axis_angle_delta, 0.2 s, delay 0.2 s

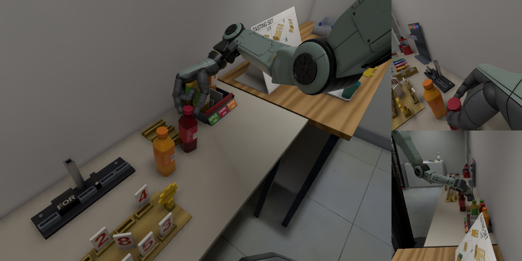R 565 31 163, -45 50 -74, 75 66 0, 14, tips 20 32 148, 21 78 150, 7 53 89, -13 49 79. Base. Camera 112 388 606, 56 -48 -68, -64 -77 2

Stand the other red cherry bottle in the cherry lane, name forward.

position: 0.0 0.0 0.4; gripper: 0.0; thumb: 0.2 2.2 -0.6; index: 0.3 -2.3 -0.7; middle: 0.1 0.0 -0.7; ring: 0.0 0.0 -0.6
base: 0.0 0.0 0.0
